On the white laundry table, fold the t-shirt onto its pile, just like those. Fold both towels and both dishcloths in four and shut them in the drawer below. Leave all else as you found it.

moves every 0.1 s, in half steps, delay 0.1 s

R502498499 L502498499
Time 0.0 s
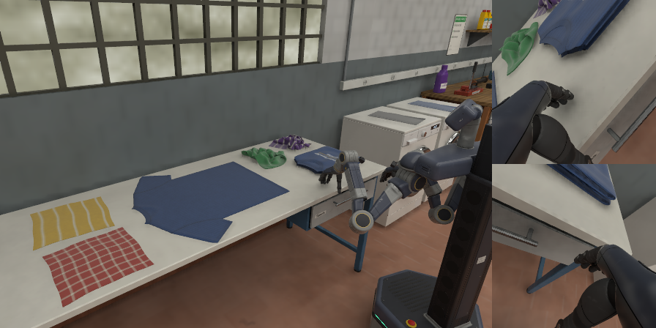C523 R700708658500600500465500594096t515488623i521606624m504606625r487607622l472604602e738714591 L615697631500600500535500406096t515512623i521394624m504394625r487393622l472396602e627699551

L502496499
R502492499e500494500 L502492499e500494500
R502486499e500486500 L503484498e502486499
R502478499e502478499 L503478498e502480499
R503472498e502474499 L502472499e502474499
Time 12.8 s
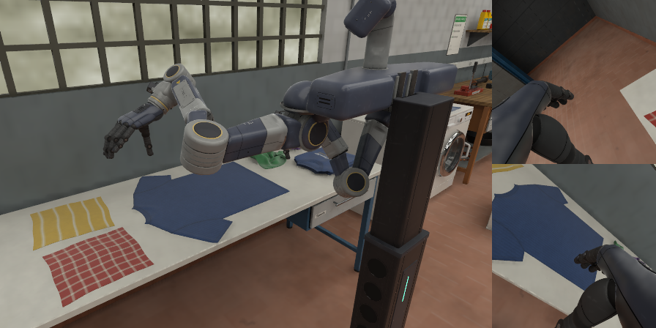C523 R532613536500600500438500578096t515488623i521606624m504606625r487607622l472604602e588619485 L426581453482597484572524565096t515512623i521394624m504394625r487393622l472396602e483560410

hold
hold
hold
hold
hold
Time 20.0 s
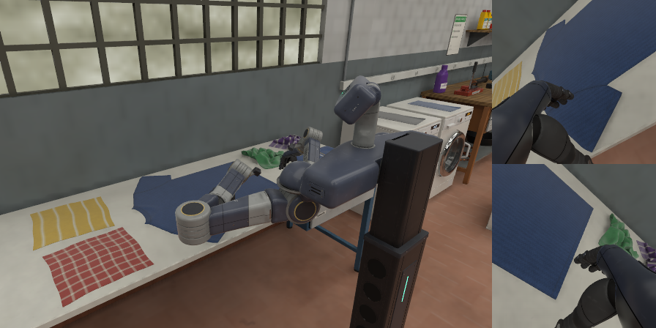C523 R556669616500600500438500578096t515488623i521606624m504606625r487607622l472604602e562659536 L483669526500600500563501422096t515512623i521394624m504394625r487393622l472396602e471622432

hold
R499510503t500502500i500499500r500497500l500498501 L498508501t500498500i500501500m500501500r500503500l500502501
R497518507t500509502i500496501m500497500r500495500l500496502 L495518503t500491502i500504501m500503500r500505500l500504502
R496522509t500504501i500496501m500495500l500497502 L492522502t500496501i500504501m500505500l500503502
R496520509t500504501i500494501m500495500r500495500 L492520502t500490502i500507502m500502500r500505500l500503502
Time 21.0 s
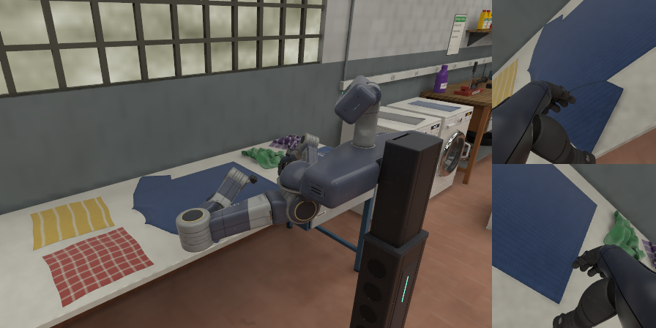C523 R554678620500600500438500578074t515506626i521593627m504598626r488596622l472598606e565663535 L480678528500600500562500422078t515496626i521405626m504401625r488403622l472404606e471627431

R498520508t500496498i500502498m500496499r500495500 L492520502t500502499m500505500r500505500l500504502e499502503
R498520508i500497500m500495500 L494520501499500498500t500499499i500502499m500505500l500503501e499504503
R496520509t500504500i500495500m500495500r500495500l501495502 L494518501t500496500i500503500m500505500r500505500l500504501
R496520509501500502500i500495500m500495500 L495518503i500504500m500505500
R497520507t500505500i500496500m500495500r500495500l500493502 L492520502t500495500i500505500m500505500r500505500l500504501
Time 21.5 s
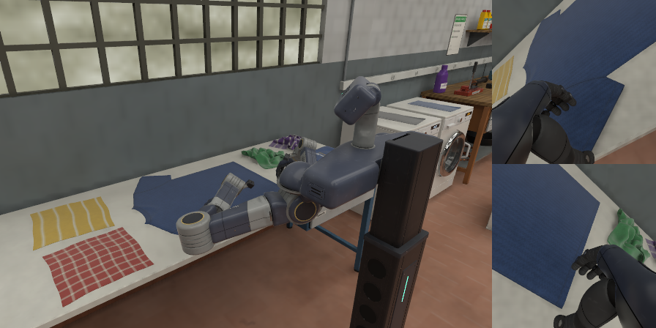C523 R552684622500600500437500578071t515504624i521590625m504590625r488589622l472593608e566665535 L478684528501600500562499422072t515495624i521409625m504409625r488410622l472409608e472630432

R498520508t500504500i500495500m500495500l500496501 L492520502m500505500
R498522508t500506500m500498500r500496500l500496500 L494520501t500496500i500505500m500505500r500505500l500505501
R496520509t501518499i500490500m500495500r500496500l500497500 L495520503t500496500i500505500m500505500r500504500
R495520508t500504500i500495500m500495500r500495500l500495500 L495520503t500492500m500502500r500505500l500504500
R495520508t500501500i500496500m500495500r500496500 L495518503t501481498i500510500m500505500r500504500l500503500
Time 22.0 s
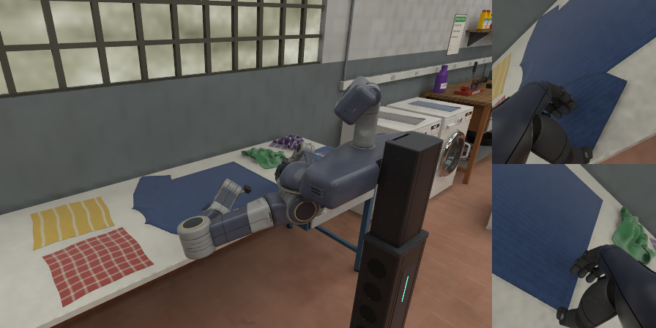C523 R550689625500600500438500578049t516518624i521581626m504584625r488583622l473585609e568667535 L475690529501600500562499422058t515489624i521417625m504417625r488417622l472415610e472634432

R497520507t500502500i500498500m500499500r500495500l500495500e499498503 L494518501t500496500i500505500m500505500r500505500l500503500
R498520508t500513498i500493499m500498499 L494520501t499501500i500504500m500505500l500504500
R495518508t499500500i500499500m500499500 L494518501t499501500i500502500m500501500e500504507
R498512504t500507499i500494500m500495500 L497510502t500502500i500501500m500502500
Rt500494501i500501501m500497501
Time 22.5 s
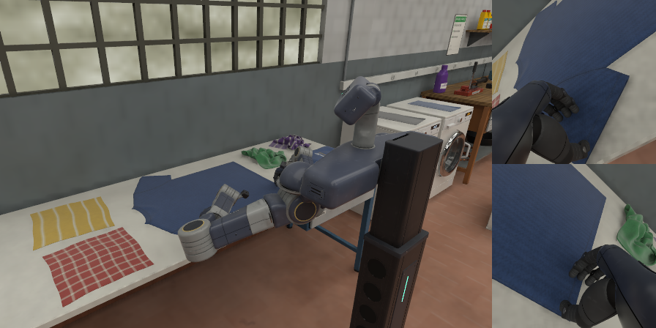C523 R549695627500600500438500578041t515522624i521576625m504580625r488577622l472579609e568667536 L473695530501600500562499422043t515481624i521424625m504422625r488423622l472421610e473636432

Ri500501500
hold
Rt500497500
hold
R503498501
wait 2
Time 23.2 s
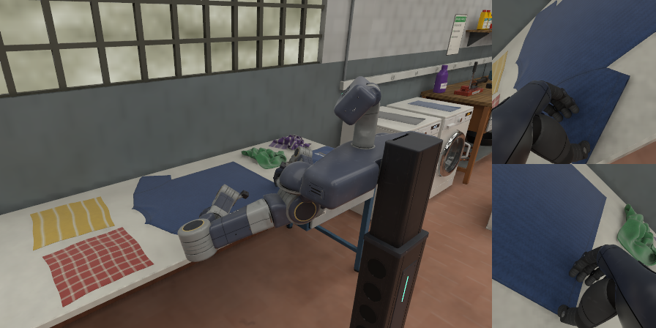C523 R549695627500600500438500578045t515517624i521577625m504577626r488577622l472579609e568668536 L473695530501600500562499422044t515483624i521424625m504423625r488423622l472421609e472636432

hold
R502506499 L502506499499500503500
R500512500501500502500 L501512502
R500516500 L499516503502500503500
R500516500501500502500 L501514502
L503508501
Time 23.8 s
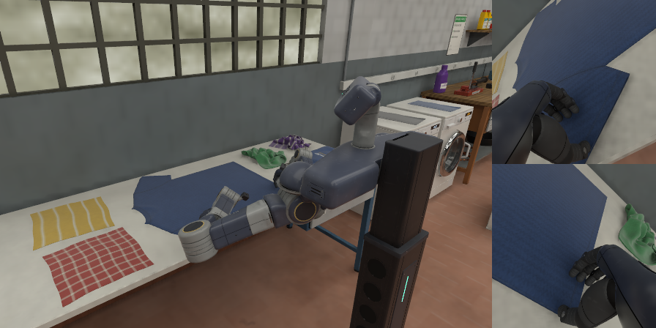C523 R548697627499600501438499578045t515517624i521577625m504577626r488577622l472579609e569669535 L472698531499600500562501422044t515483624i521424625m504423625r488423622l472421609e473638432

L502504499
R501504502
Li500499500
hold
R503508501 L500508500t500500501
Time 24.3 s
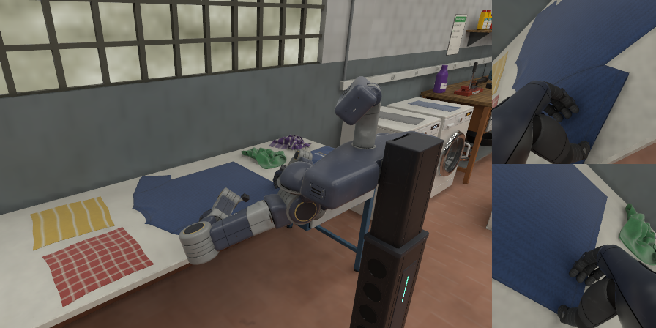C523 R548698627499600501438498578044t515517624i521576625m504576625r488577622l472579609e569669535 L472698531499600501562501422044t515483624i521424625m504424625r488423622l472421609e473639432

R501512502500498500500t500501500 L500514500503500501500m499500500
R501514502 L500514500
Rm499501500
Lt501500500
Lm501500500
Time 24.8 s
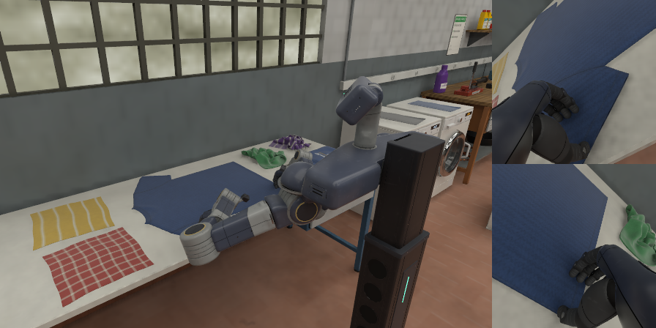C523 R548698627499600501437498578045t515516624i521576625m504576625r488577622l472579609e570669535 L472698531499600502562502422045t514483625i521423625m503424625r488423622l472421609e473639432

Rt500502500
R503512501t500503500
R503508501i501501500 L499510498t502499500
Rm500501500
Lt502498501
Rt499503501 Li501500500
Rm501502501
L500510500
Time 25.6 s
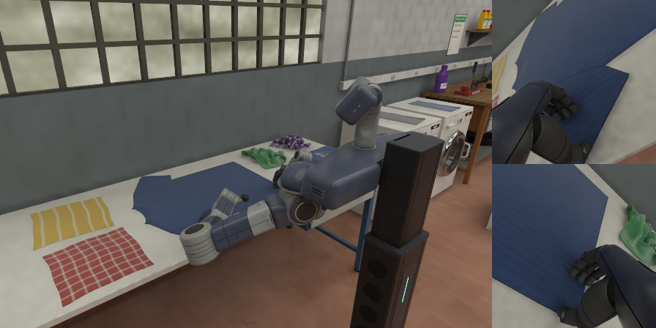C523 R548698627499600501437498578044t515517625i521576625m504576625r488577622l472579609e569669535 L472698531499600502562502422045t515483625i521424625m504424625r488423622l472421609e473639432

R501506502i500500501 L500508500t501498500
R503504501t500504499i499499500m500499500r500498500l500498500 L500506500t501496500i499502500m500501500r500502500
R503504501t500506499i499498500r500494500l500494500 Lt500494499r500506500l500506500
Rt501510498i500496499m500497499r500494500 L502504499t501488498i499505499m500502499r500506500
Rt501510498i500495499 Lt501484497i500507499m500503499r500505500
